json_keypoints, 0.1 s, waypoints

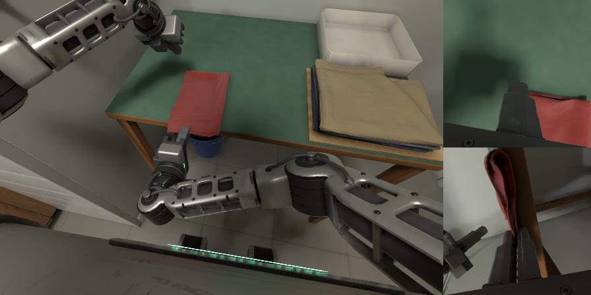R 400 151 787, 98 1 -17, -17 1 -98, 4. L 638 225 866, 54 -14 -83, -6 -99 14, 0. Base. Head 9 58. Camera 108 10 1213, 52 8 -85, 15 -99 0
{"right": {"points": [281.7, 150.0, 808.3, 401.9, 151.0, 799.2, 397.8, 151.2, 775.6]}, "left": {"points": [573.2, 242.7, 966.2, 637.1, 215.5, 867.8, 638.2, 235.2, 865.1]}, "base": [0.0, 0.0, 0.000], "head": [0.150, 1.018]}

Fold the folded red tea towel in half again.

{"right": {"points": [277.4, 150.8, 808.9, 397.6, 151.8, 798.9, 393.4, 152.2, 775.7]}, "left": {"points": [574.0, 241.0, 966.4, 637.1, 213.3, 867.5, 638.3, 236.4, 864.5]}, "base": [0.0, -0.1, 0.001], "head": [0.152, 1.010]}
